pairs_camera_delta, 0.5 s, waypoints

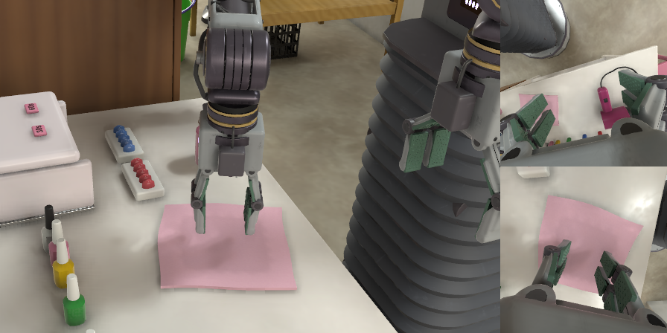R -34 65 938, -8 84 54, 100 3 9, 54. L 209 33 687, -7 84 54, 40 52 -75, 112. Camera 618, 7 -84 -54

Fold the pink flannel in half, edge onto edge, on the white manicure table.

R: position x=-3 y=+31 z=+16 rotation rx=-0.4 ry=-0.2 rz=+0.2 grip=-9 | L: position x=+0 y=-1 z=+0 rotation rx=-0.1 ry=+0.0 rz=+0.0
